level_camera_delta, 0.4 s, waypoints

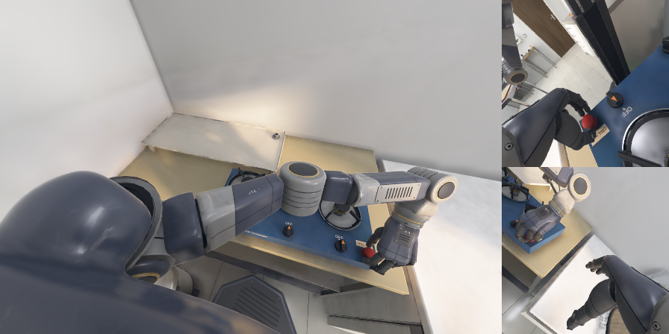R 529 385 -35, 0 100 0, 14 0 99, 96, tips 15 -12 123, 21 106 124, 4 106 125, -13 107 122, -28 104 102. L 339 525 119, 0 100 0, 43 0 90, 34, tips 15 -22 124, 23 -71 125, 6 -71 125, -10 -40 65, -21 -39 59. Base. Head 28 50. Camera 610, 0 77 64, 100 0 0

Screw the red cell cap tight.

R500500500500500500500 L499501500500492500501t500500500i500500500m500500500r500500501l500500501 B500500500 E499500
